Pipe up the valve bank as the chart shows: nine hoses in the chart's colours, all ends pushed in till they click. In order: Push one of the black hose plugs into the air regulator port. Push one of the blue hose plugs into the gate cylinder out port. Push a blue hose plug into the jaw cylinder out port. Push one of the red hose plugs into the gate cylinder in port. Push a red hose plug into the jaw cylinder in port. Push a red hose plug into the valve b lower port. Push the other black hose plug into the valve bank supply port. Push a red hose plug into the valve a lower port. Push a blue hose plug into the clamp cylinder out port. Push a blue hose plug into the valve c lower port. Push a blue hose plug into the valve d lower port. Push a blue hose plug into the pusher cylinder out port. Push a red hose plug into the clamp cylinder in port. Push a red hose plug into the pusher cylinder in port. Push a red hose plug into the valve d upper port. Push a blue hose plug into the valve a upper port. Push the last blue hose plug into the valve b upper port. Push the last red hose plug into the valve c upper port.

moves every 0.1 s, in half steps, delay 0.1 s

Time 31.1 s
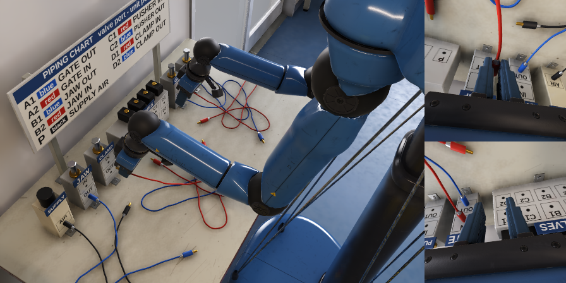C549 R486730489470594517451500413034e582687468 L449732421469594515459501409012e539689378

R463528385 L452478443500510500500
R465530386 L452490448497510501500
R468538394 L456518466497506501500
R471548408 L462542488500504500500
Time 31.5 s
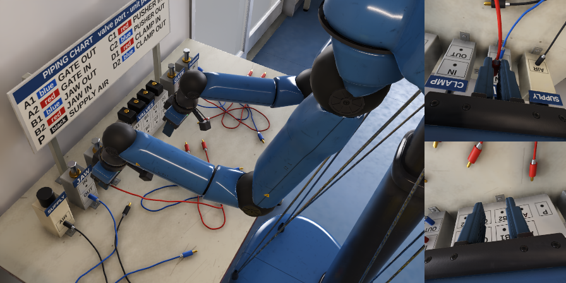C549 R478737464471594518450501413034e575685461 L438729409470594516452500412012e532688377

R477546434 L472542499
R488536460 L485532505
R496520483 L496516505
hold
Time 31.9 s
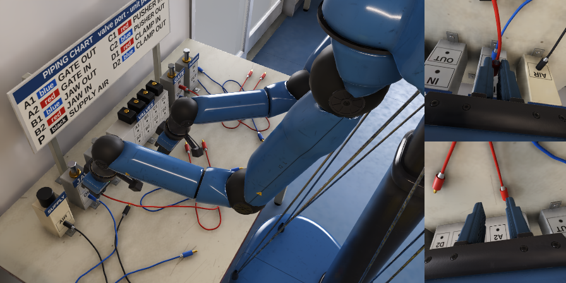C549 R474747451471594518450501413034e569682456 L433738409471594517451500413012e527686377

hold
hold
R500500500
hold
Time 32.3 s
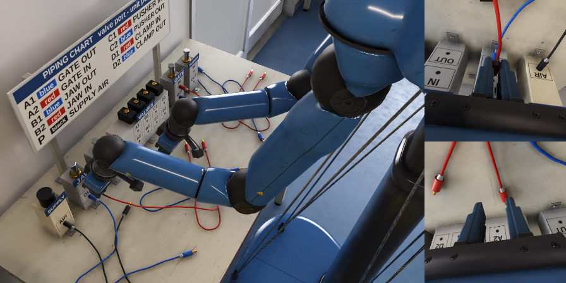C549 R474747451470594517450500413034e569682456 L433738409470594517451500413012e528686378

L497498501
L492498503
L486498507
L483498510
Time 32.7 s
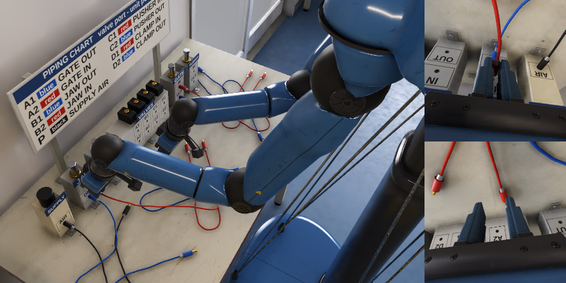C549 R474747451470594517450500413034e569682456 L432738410471594517451500413012e526686378

L480496511
L479498513501500503500
L477498514502500505500
L475496513504500506500
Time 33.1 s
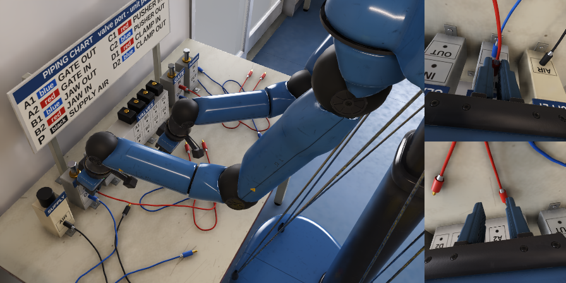C549 R474747450470594517450500413034e569682456 L429738411471594516451500413012e523684379

L472494514
L475494513
L484494508
L494496504500500504500
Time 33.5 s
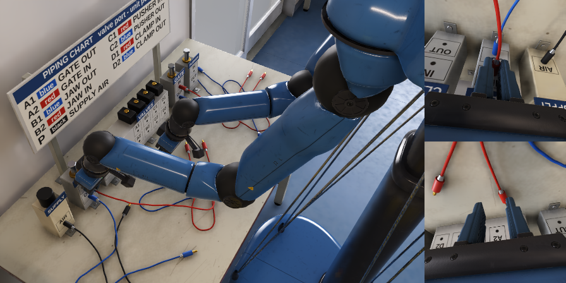C549 R474747450470594517450500413034e569682456 L428738412471594517451501413012e521684380

L500498500501500503500
L502498501
hold
hold
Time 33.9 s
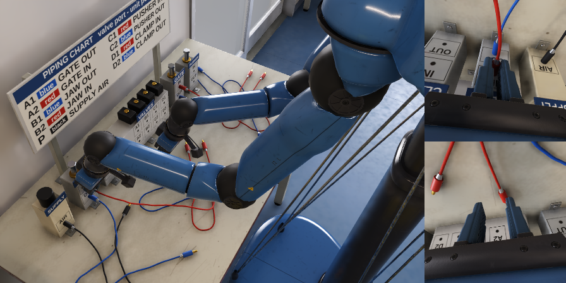C549 R473747451470594517450500413034e569682456 L428738412471594517451500413012e522684379

R488514497500484500493
R476532494500470500500
R476538496500472500500
R481538499500480500500
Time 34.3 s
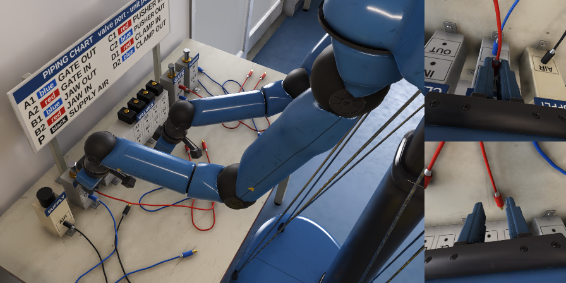C549 R470752450469594513463500407034e567681456 L428738412470594517451500413012e522684379

R489530500499490502500 L500498500500500500500
R496522498
R498510499
hold
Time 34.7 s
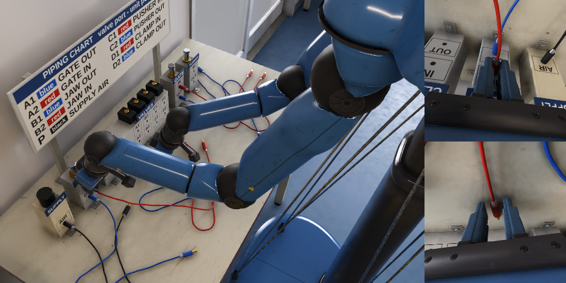C549 R468758450467594511469500405027e562678456 L428738412471594517451500413012e522684379

hold
R502500501500500500480
hold
hold
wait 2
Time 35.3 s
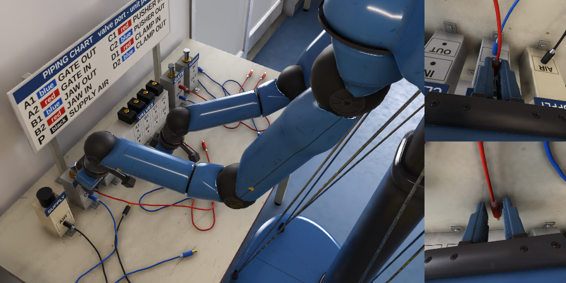C549 R468758450467594511469500405019e562678456 L428738412471594517451500413012e522684379

hold
hold
hold
R500490500 L502498501500500500522
R500478500
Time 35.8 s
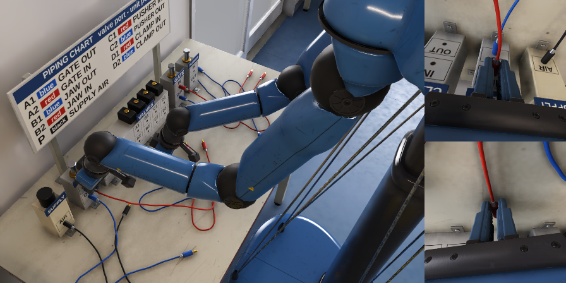C549 R468758450467594511469500405012e562678456 L428738412471594517451500413012e522684379

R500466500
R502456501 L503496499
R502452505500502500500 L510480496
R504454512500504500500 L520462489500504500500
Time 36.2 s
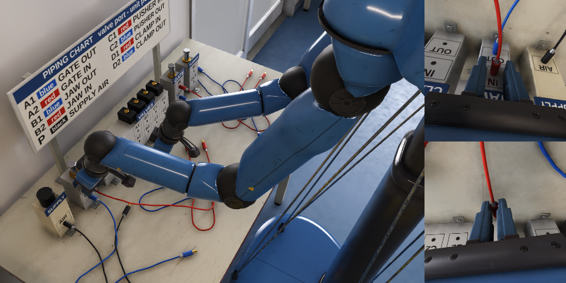C549 R468751450467594511469500405012e565680456 L428737412471594517451500413034e522684379

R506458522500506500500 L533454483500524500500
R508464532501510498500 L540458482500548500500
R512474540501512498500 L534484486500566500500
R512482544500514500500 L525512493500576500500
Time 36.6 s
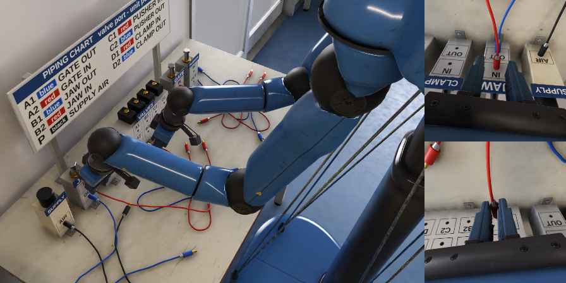C549 R469742455468594512464500407014e567681458 L435728409474594522436500423034e527686377

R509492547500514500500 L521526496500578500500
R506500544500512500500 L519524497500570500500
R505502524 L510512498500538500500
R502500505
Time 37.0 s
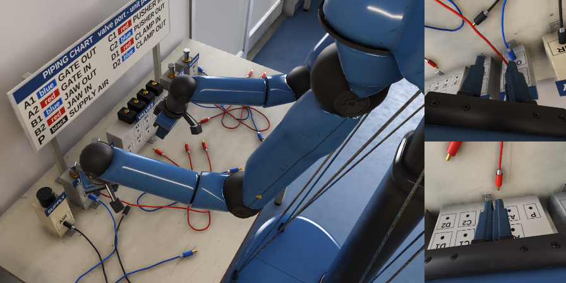C549 R471740464469594515455500411004e569682461 L440732407490594533404500470034e525686375

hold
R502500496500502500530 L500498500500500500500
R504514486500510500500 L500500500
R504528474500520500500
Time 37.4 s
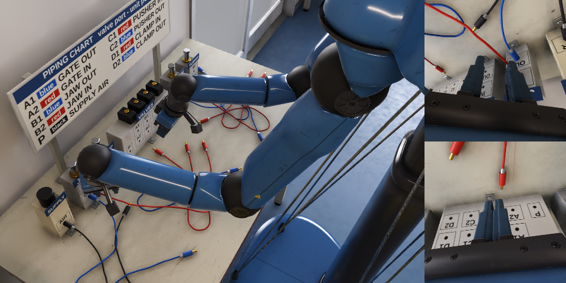C549 R472740465469594515454500411004e569682461 L440732407491594533403500475034e524685375

R506532470500522500500
R507528473500520500500
R503516482500512500500
hold
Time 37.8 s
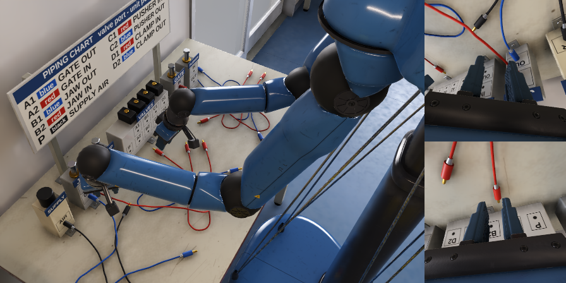C549 R473746459472594520441500419031e568681458 L440733407491594533403500475034e524685375

hold
R502498501500500500500
hold
hold
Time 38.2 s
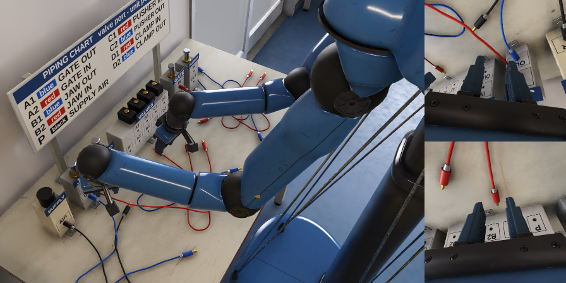C549 R473747458473594521440500420034e568681458 L440733407491594533403500475034e524685375

R494516504
R488534508
R488540508
R491538507
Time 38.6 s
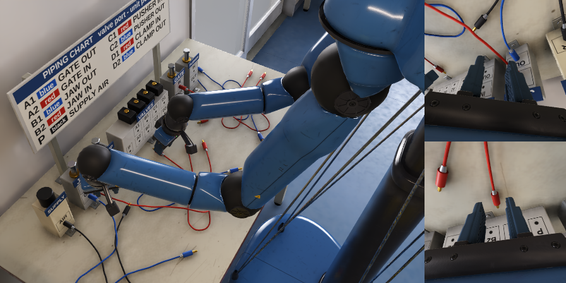C549 R472751459473594521440500420034e566680458 L440733407491594533403500475034e524685375

R493530506
R497520503
R499508502
hold
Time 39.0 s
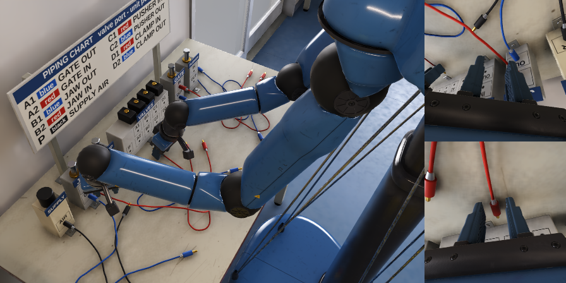C549 R470758460473594521440500420034e562678458 L440733407491594533403500475034e524685375

hold
R500500500500500500473
hold
hold
hold
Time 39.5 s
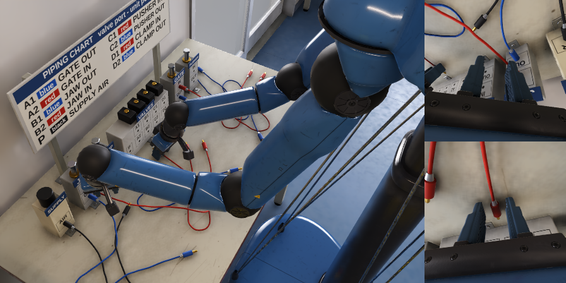C549 R470758461473594521440500420034e562678458 L440733407491594533403500475034e524685375

hold
hold
hold
hold
R500478500 L507508499500512500500
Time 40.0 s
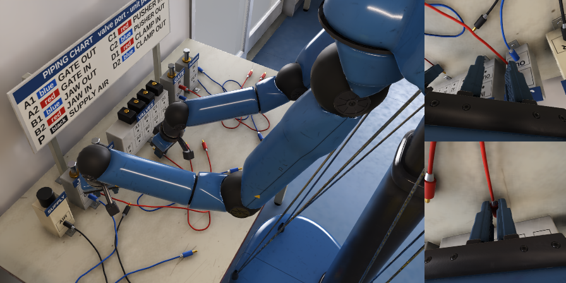C549 R470758461473594521440500420012e562678458 L440733407491594533403500475034e524685375

R502452501 L513518495500524500500
R505424509500496500500 L521530491500536500500
R506416522500490500500 L526538489500548500500
R503460540500484500500 L527542487500552500500
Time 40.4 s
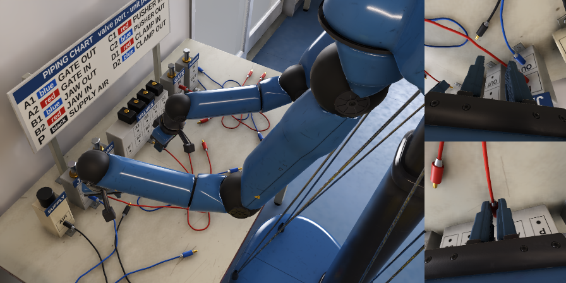C549 R470748461472594520441500419012e565680459 L443737406497594534400500492034e524685374

R496512552500480500500 L527540487500550500500
R488538540500486500500 L522532490500540500500
R485538520 L514522493500528500500
R491522505
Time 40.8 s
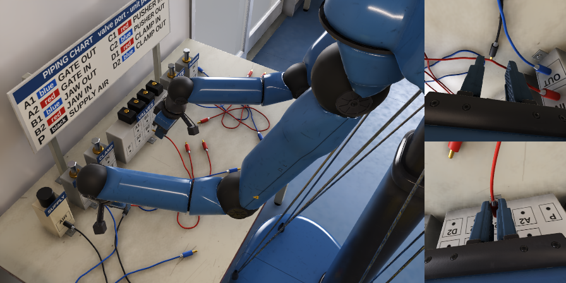C549 R470747470470594516451499413012e566681463 L449745404509594533404500528034e522685374

L501502498
R501498498 L500498500500500500500
L502498501
hold
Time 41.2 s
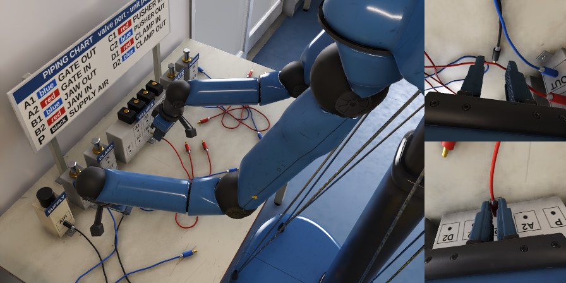C549 R468749471470594517451500413012e565680463 L449747403511594533406500534034e522684374

hold
R492500503 L496500490500498500489
R486498507 L492500482
R483498510 L495510491
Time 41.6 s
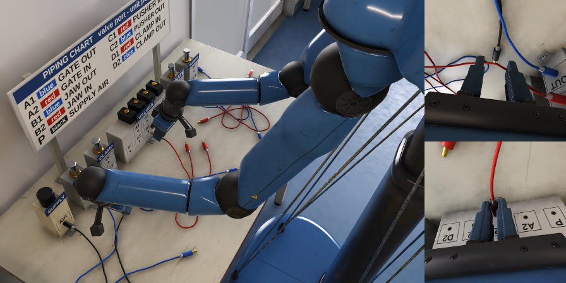C549 R468750471470594517451500413012e564680463 L449747402511594533406500533034e522684374

R482500512 L499524502
R480498511502500501500 L502534510
R477496514503500503500 L505538513
R474494515502500505500 L505532515
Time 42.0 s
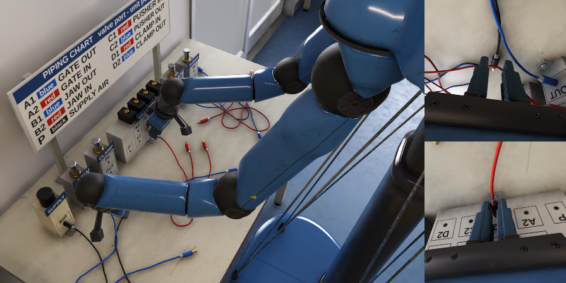C549 R465750473471594517451500413012e560677463 L449751402511594533406500533023e521684374

R469492517503500508500 L503526514
R469492517 L500518515
R472492514 L500512515
R490496504500500504500 L500508511
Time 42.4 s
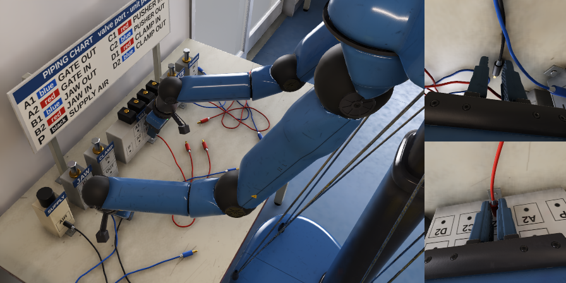C549 R463749474471594517451500413013e558675464 L450757405511594533406500533023e520684375

R497500501501500503500
R500500500
L498500499500500500484
hold
